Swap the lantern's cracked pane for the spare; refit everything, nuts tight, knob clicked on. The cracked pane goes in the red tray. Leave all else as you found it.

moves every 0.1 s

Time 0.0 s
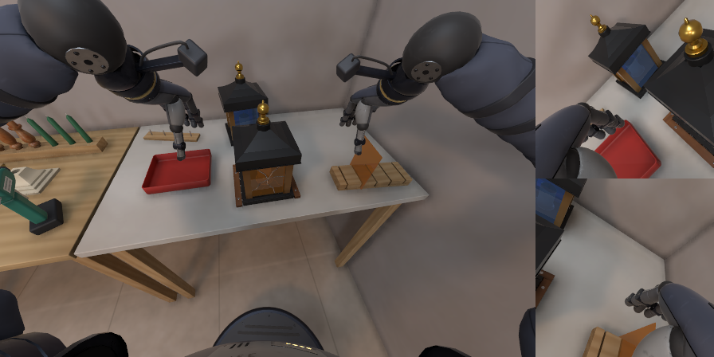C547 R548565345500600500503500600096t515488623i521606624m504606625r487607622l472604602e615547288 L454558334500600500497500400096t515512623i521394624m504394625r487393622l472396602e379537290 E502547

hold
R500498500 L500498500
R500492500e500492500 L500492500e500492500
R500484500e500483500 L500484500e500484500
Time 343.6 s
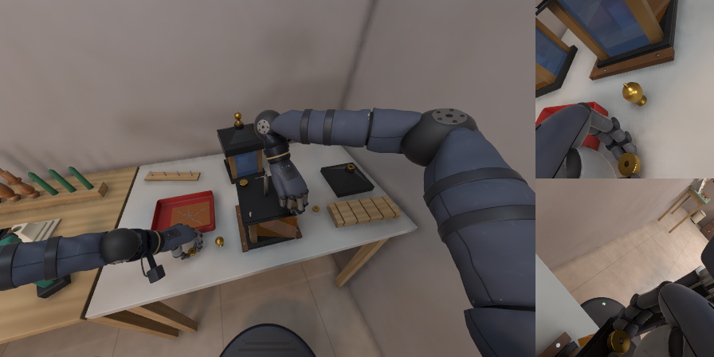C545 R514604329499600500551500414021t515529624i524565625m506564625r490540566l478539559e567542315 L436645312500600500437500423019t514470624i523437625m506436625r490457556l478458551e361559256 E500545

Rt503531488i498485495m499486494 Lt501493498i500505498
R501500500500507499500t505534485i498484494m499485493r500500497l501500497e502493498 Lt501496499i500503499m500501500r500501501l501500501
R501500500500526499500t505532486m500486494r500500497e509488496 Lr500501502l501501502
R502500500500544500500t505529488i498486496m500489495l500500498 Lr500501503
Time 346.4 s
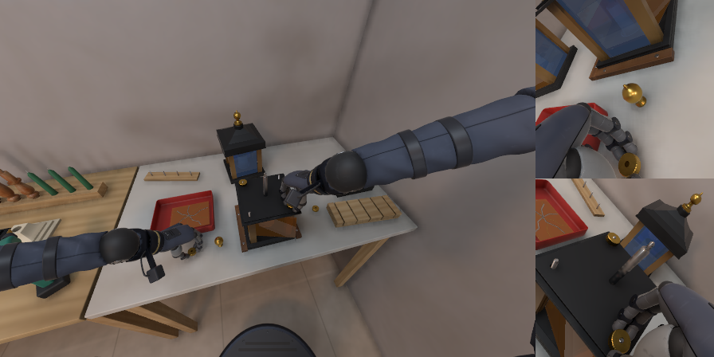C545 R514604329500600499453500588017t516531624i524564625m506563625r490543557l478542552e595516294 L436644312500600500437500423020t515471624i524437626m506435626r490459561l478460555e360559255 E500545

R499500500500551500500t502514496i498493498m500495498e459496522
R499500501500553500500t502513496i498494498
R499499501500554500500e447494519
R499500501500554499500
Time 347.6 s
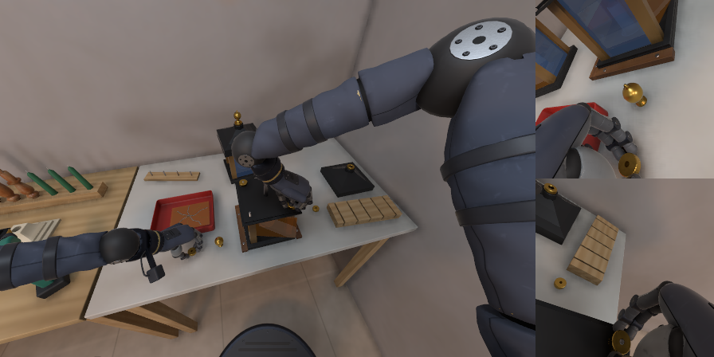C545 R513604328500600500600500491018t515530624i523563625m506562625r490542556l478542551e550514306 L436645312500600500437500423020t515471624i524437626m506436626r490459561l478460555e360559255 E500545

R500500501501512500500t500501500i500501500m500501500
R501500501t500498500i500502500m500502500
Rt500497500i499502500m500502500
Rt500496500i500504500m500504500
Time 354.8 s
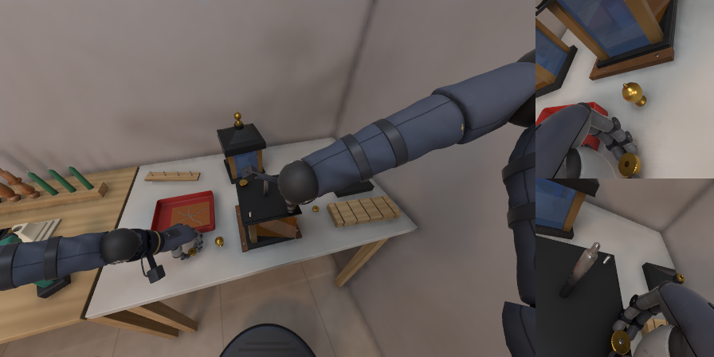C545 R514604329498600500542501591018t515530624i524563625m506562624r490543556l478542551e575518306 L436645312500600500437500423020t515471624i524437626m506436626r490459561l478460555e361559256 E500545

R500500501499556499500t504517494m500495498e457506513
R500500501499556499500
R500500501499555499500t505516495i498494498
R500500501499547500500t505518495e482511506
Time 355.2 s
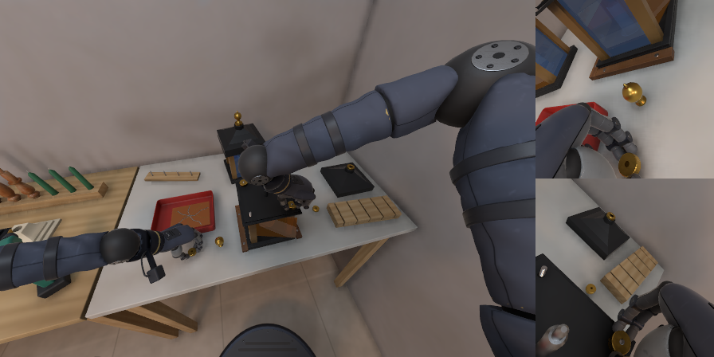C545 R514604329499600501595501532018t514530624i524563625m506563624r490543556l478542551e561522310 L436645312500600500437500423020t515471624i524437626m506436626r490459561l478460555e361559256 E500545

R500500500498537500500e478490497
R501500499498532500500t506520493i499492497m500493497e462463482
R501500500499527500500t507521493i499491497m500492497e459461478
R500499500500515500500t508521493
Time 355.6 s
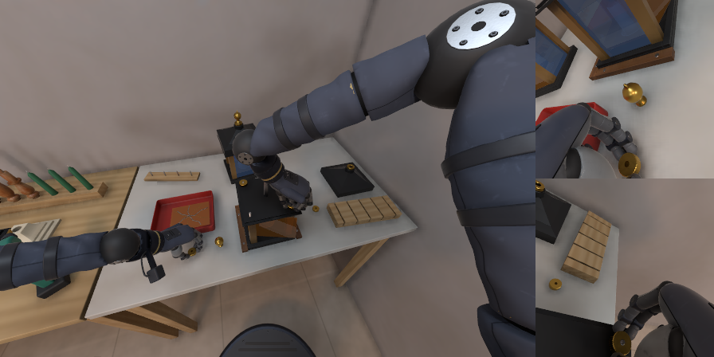C545 R514604329499600501599501485017t511530624i524562624m506563624r490543556l478542551e547511305 L436645312500600500437500423020t515471624i524437626m506436626r490459561l478460555e361559256 E500545

Rt510521493
hold
Rt509519494
R501500500500501500500t505512496i499495498m500495498
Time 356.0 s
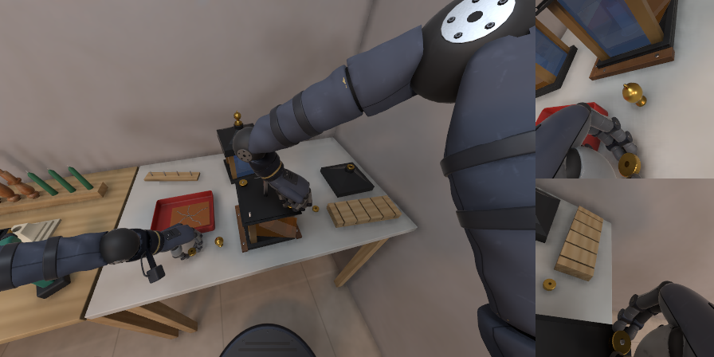C545 R513604329499600500598501481017t513531624i524563625m506563624r490543556l478542551e546510304 L436645312500600500437500423020t515471624i524437626m506436626r490459561l478460555e360559255 E500545

R501500500t501502500i500499500m500499500
Rt500499500i500501500m500501500
Rt500498500i500503500m500503500
Rt501497500i500504500m500504500
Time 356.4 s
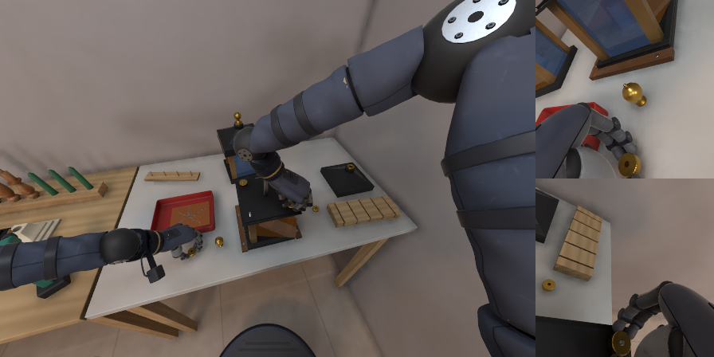C545 R514604329499600501598501481022t512528624i524564625m506565624r490543556l478542551e546510304 L436645312500600500437500423020t515471624i524437626m506436626r490459561l478460555e360559255 E500545

hold
hold
Rt501498500i500501500m500501500r500498503l500499501
R500500500500491500500i500501500r500498506l501498505e503501501
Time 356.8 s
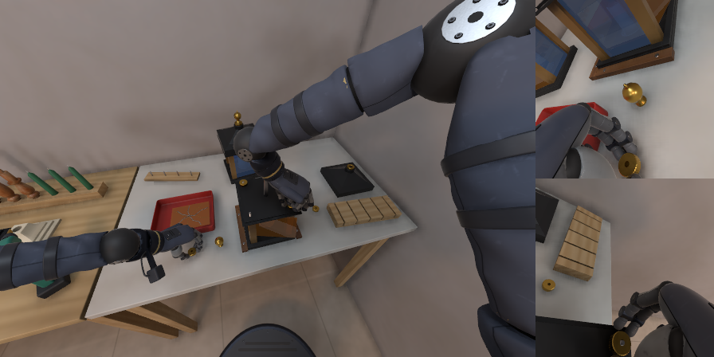C545 R514604329499600500598501481027t513526624i524567625m506568625r490542557l478542551e546510304 L436645312500600500437500423020t515471624i524437626m506436626r490459561l478460555e360559255 E500545

R500500500500471500500t501499500i499502500m500501500r500498506l500498504e517507505
R500500499500453500500i499501501m500501501r500500503l501498506e531512508
R501500500500446500500r500500502e539515508
R501500500501445500500t501500500r500500502l501500504e543518507
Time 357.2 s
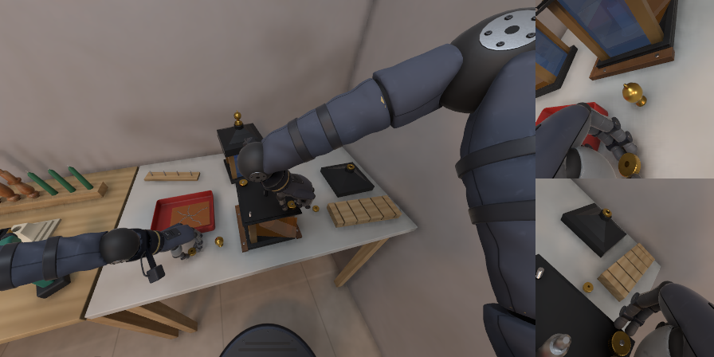C545 R514604329499600499588501547029t514525624i523569626m506569625r490540563l479539558e557514307 L436645312500600500437500423020t515471624i524437626m506436626r490459561l478460555e360559255 E500545

R500500500501445500500r500500502l500500502
R499500500501453500500r500500502
R498499499501474500500r500500502
Ri501495499
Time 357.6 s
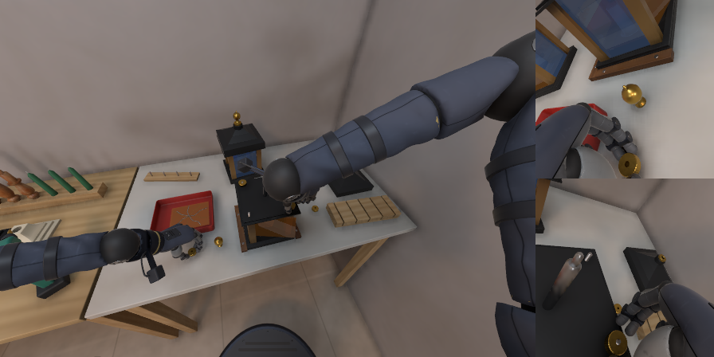C545 R514604328500600500552500585032t515525624i522575627m506569626r490540565l478539559e570517306 L435645312500600500437500423020t515471624i524437626m506436626r490459561l478460555e360559256 E500545

Ri501493498 Lt502495499m500502499
Rt500504501i501494499m500495500
Rt500504500i501496499
Rt500504500i501497499m500494500
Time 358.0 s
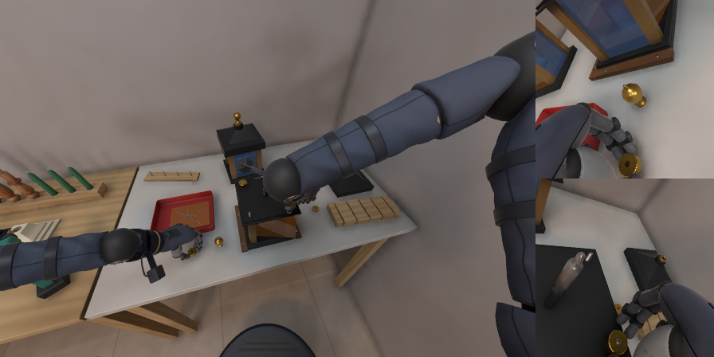C545 R514604328500600500552500585030t515526625i522576626m506566626r490540566l478539559e571517306 L436645312500600500437500423020t515471624i524437626m506436625r490459561l478460555e360559255 E500545

R497500501t501506499i501494499m500498499
Rt503526491i500483496m500489495r500500498l501500498 Lr500500499
R499500501500500500500r500500497 Lt500495499
R500500501500508500500t503524491i499489497m500488495l501500497 Ll501500499
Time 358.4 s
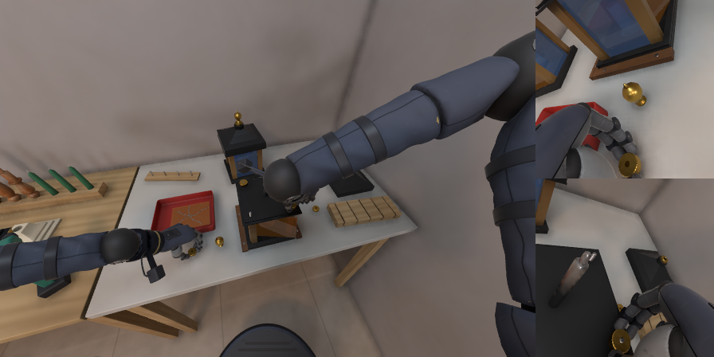C545 R514604328500600500552500585018t515532624i523565624m506563625r490540564l479539558e571517306 L436645312500600500437500423020t515471624i524437626m506436625r490459560l478460555e360559256 E500545

R501500502500530501500t503524491m499486494r500500497
R500500502500548500500t503525490i499491498l500500498
R500500502500556500500t505527490m499485494r500501498l500501498e470510509
R500500502500553500500t508527489i499491497r500501498
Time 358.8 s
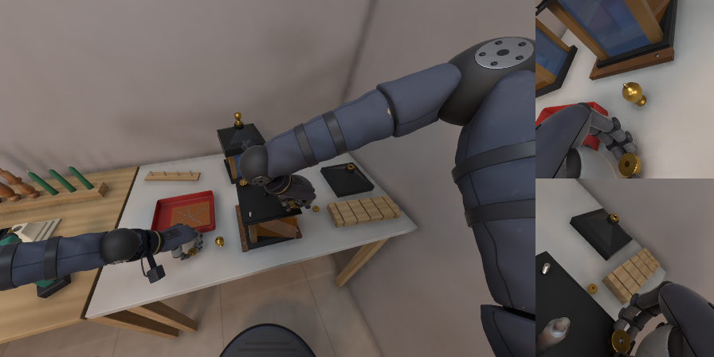C545 R514604328499600500594501535015t508533623i524564624m505562625r490541561l479540555e562520310 L436645312500600500437500423020t515471624i524437626m506436625r490459560l479460554e361559256 E500545

R501499501500545500500t511528488i498491497m500486493r500501498l500501498e483506504
R501500500499537499500t513528488i498491497m500485493r500501498e471480492
R501500501499533499500t512525490i498492498m500487494e456459478
R500498503501523500500t505510497i499496499m500498499e465467480
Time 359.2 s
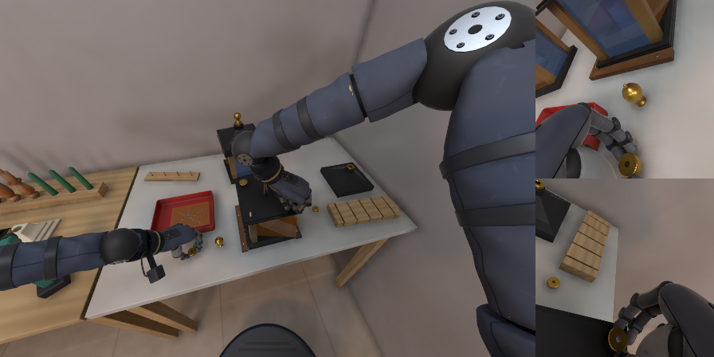C545 R514604328500600500599500486011t509535622i524565624m506557623r490542559l479540554e549513307 L436645312500600500437500423020t515471624i524437626m506436625r490459560l479460554e361559256 E500545

R500498504501511501500t499497501i500499500m500505502r500499501l500500501
Rt499495501i500499499m500507502
Rt499494501i500500499m500507502
Rt501495500i500503500m500506501
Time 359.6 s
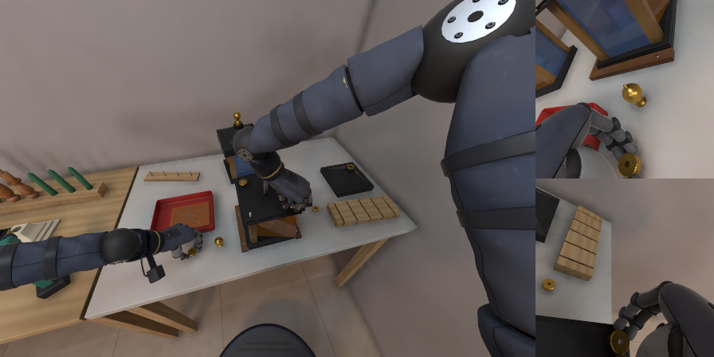C545 R514604328499600500598501481020t507530623i524566624m506564625r490541560l478540554e545510304 L436645312500600500437500423020t515471624i524437626m506436625r490459560l479460554e360559255 E500545

Rt504493501i500505501m500506501r500500502l500500502
Rt506494501m500505500r500499503l501499503
Rt505496501i500501501l501498503
Rt504498501r500500502l501499503
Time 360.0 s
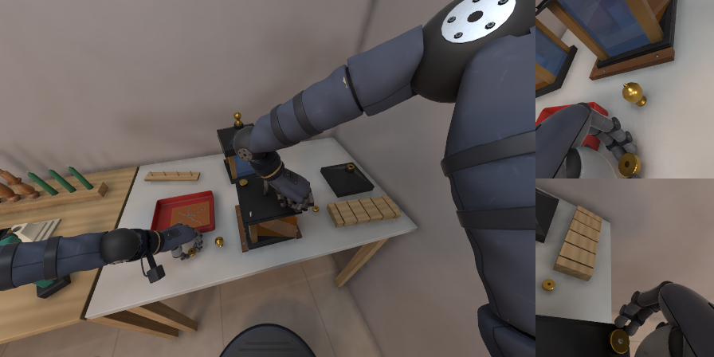C545 R514604329499600500598501481031t513524624i524570625m506570625r491540563l479539557e546510304 L436645312500600500437500423020t515471624i524437626m506436625r490459560l479460554e360559255 E500545

Rr500500502l500500502
hold
Rr500500502l500500501 Lt501494499i499504499
R500500500
hold
Lt500495499
Li499503499
hold
R501501499 Lt501496499
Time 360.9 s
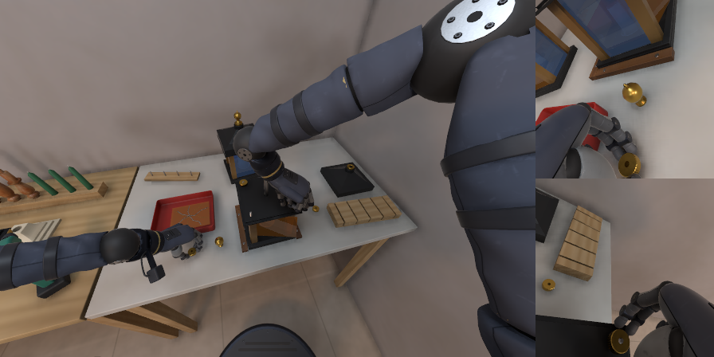C545 R514604329499600500598501481032t514523625i524570625m506570625r491540566l479539560e546510304 L436645312500600500437500423020t514471624i524437626m506436625r490459560l479460554e360559255 E500545

Ll500500501
hold
Rt500501499 Lt501494499
Lt501493498i499504499m500502499l500500499
R500495500 L500496500t501492498m500503499r499499499l500499498
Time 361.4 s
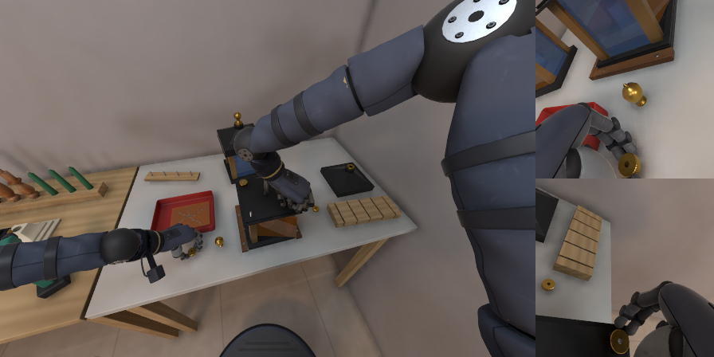C545 R514604328499600500598501481032t515523624i524570625m506570625r491540566l479539560e546510304 L436645312500600500437500423020t515471624i523437626m506436625r490459560l479460555e360559255 E500545

R500481500e506494496 L500487500r499499498
R502472501500497500500t500497500i500503500m501503500e511489493 L501478501t501491498i499506498l500499498
R506475503500489500500 L505470502r500499498
R510484508500479500500m500502500 L509464506m500504498r500499498l500499498
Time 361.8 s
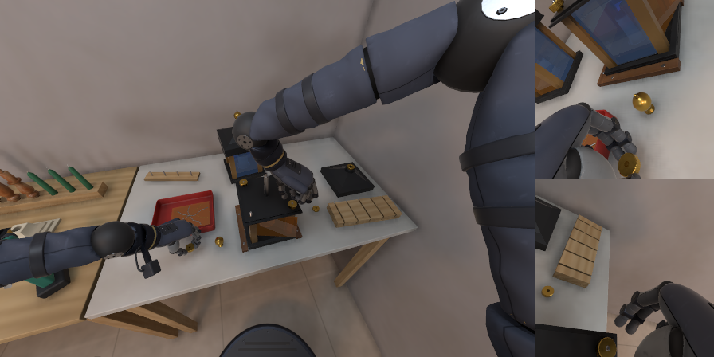C545 R515595329499600500599501487036t515521624i524572625m507572625r491540566l479539560e550506302 L437636313500600500437500423019t514471624i523438625m506436625r490458558l478459552e360557253 E500545

R514494512500469500500e527499500 L514458511
R518499515500463500500e541511506 L518453514
R520501517501461500500e544511502 L520452515t501489497r500500499
R520501516501461500500e541504495 L520453515500499501500t501488497i499506498
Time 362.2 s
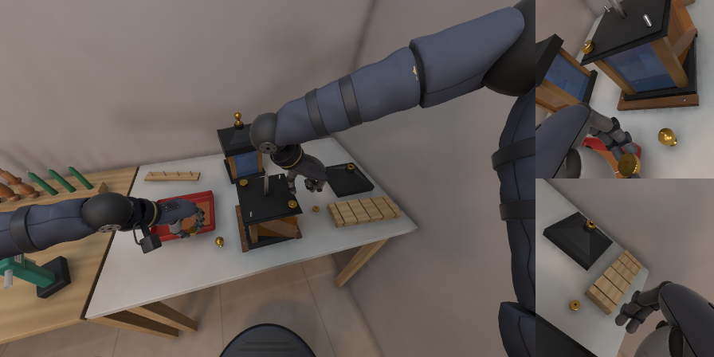C545 R522594335499600500593501537037t515521624i524573625m506573625r491540566l479539560e565508302 L443617318500600500437500423019t514471624i523438625m506436625r490457556l478458551e361552257 E500545

R518500515501461500500e540500490 L520454514500497500500m500504499
R517501514501461500500e543501487 L521458513500494500500i499507498
R517503515501461500500e545505485 L524466512500489500500t502487496m500505498
R518507515501462500500e549515486 L529474512500484500500t502488497
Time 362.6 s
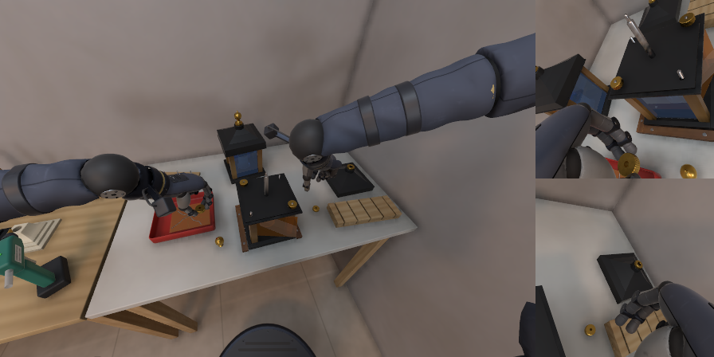C545 R529594342500600500557500582037t515521624i524573625m506573625r491540566l479539560e583509297 L452600324500600500444500417018t514470624i523438625m506436625r490457556l478458551e366544269 E500545

R518514514500464500500e551529489 L533483510500477500500t502489497m500505498
R516523513500467500500e551541492 L533490507500471500500
R515532513501470501500e544547493 L531495504500466500500
R513541511501472501500e535548494 L526498502500464500500
